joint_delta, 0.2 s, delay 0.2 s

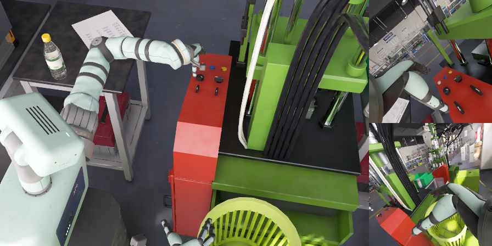R joints 69 44 -7 123 -129 97 -118, 423 -45 1241, -18 87 -47, 98 18 -4, 81, tips 13 -10 103, 18 89 104, 3 90 105. L joints -23 88 49 116 95 -130 138, 356 600 1090, 18 17 -97, -12 -97 -20, 81, tips 12 10 103, 18 -89 104, 3 -89 105. Torso joints 227. Camera 470 -361 2054, -10 58 -81, 98 17 0

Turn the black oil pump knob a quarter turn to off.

L506479509537433506468500t500500500i500500500m500500500
